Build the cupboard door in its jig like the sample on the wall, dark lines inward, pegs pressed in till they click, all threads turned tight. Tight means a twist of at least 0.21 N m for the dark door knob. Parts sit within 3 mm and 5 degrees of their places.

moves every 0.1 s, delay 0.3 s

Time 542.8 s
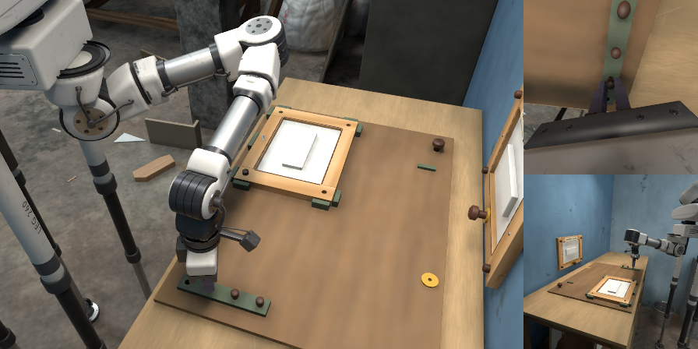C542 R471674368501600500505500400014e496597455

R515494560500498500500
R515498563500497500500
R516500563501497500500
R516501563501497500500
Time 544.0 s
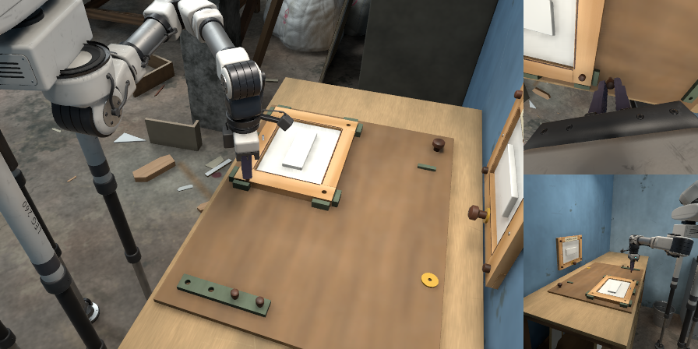C542 R489664437500600500514500401014e439604516

R516500563501497500500
R516499563501497500500
R517500563e484506502
R517500563501498500500e489508502
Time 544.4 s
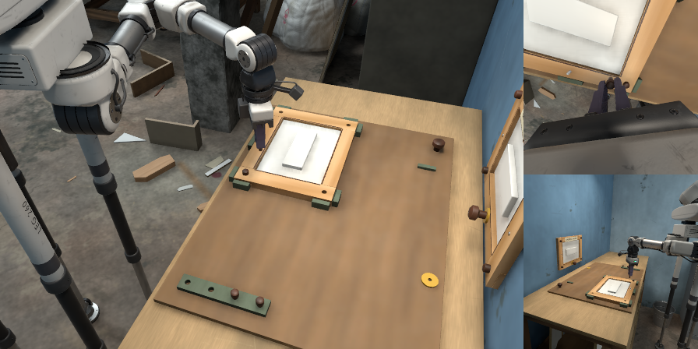C542 R496664464500600500518500402014e422606519

R516501562501497500500
R516501561
R514504553501498500500
R512508542
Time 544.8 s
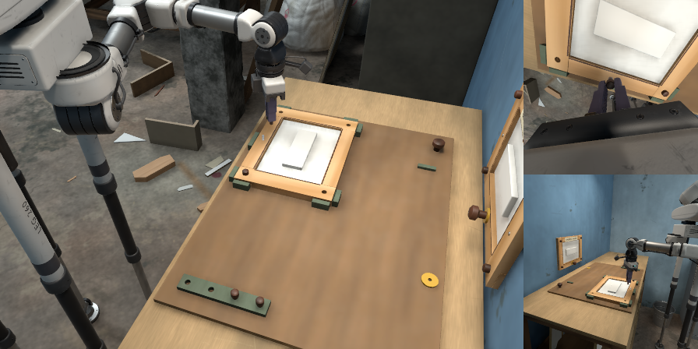C542 R503664490500600500521500402014e417609520

R508512526500499500500
R504512512
R501507503
hold
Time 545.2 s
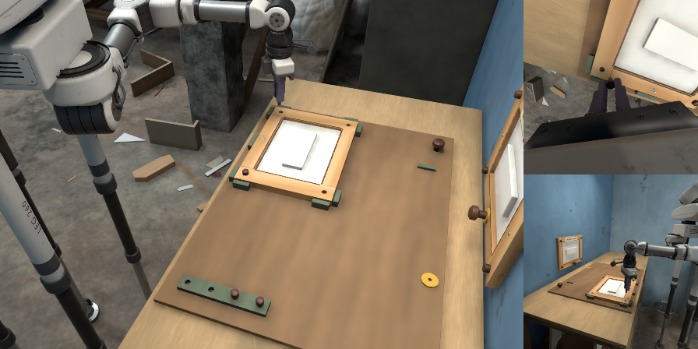C542 R509667512499600500524500403014e418611520

hold
hold
hold
R500506499
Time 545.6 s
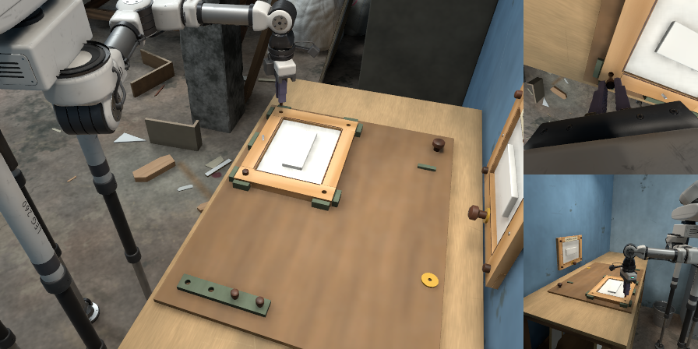C542 R509669512500600500524500403014e418612521

R499512498500500499500
R499515499
R500514500
R500512500
R500509499
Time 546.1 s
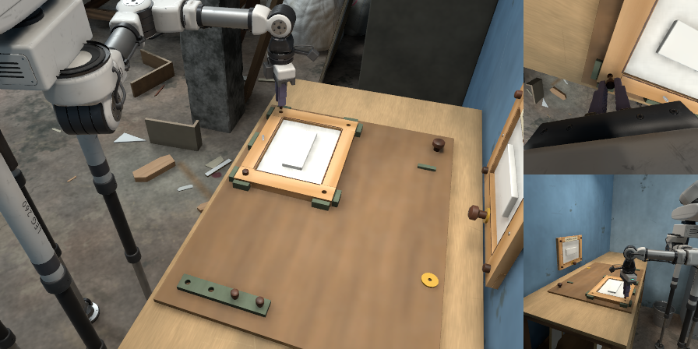C542 R508672512500600500524500403014e418614521

R500506500
R500504500
hold
R500502500
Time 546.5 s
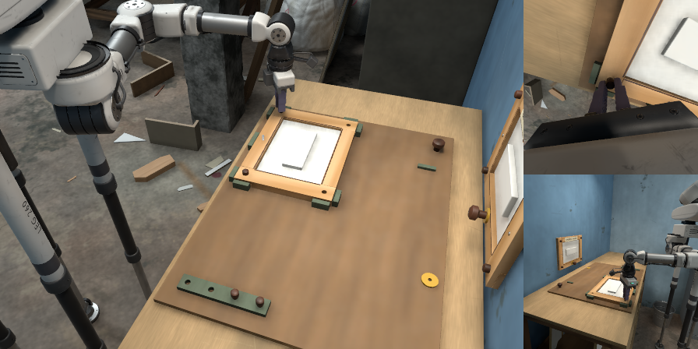C542 R509676512500600500524500403014e418616521

hold
hold
R500502500500500500512
hold
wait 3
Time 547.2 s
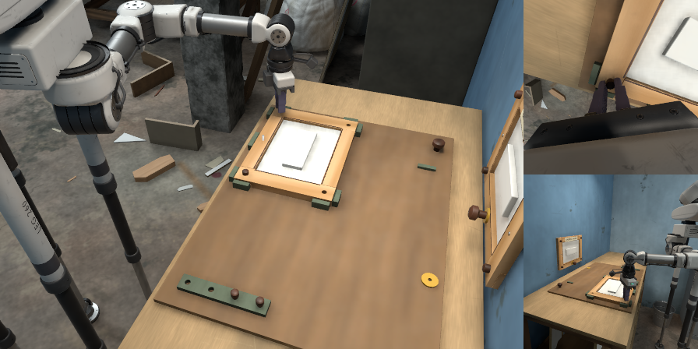C542 R509677512501600500524500403015e418616521

R500499500
R501497499
R501492499
R502490496
R502492493
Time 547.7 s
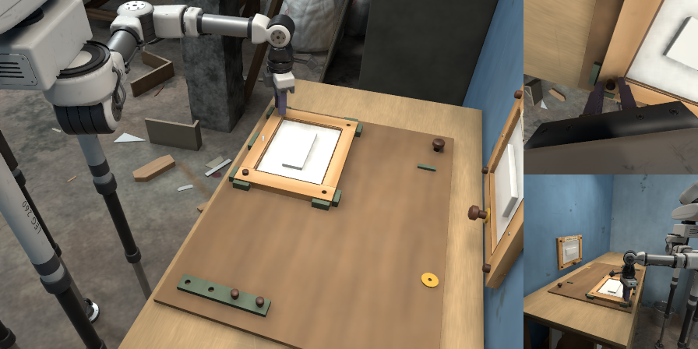C542 R509677512500600500524500403026e418616521

R502496491
R502499492
R502502494
R501506497
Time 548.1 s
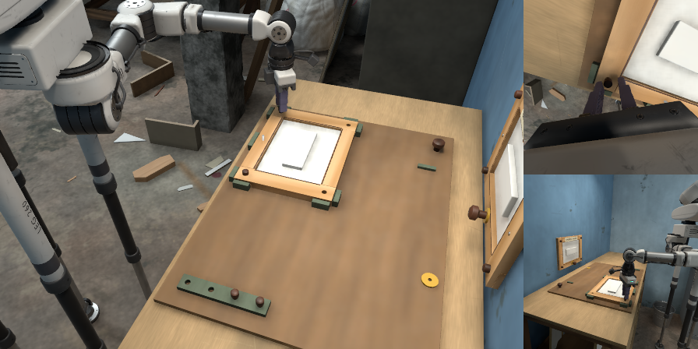C542 R509674510501600500524500403026e419614521

R500509499
R500510500
R500512500
R500513500
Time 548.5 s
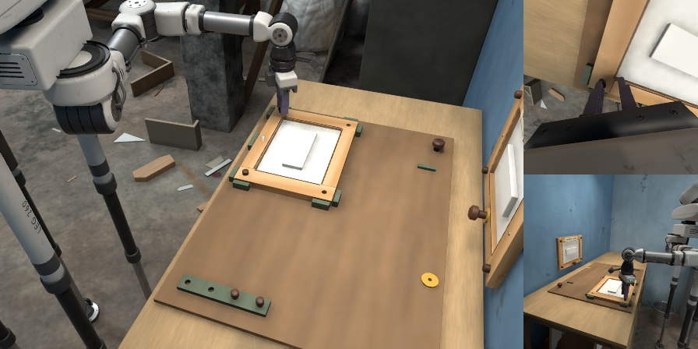C542 R510675508501600500524500403026e419615521

R500513499
hold
R500510499499500501500
hold
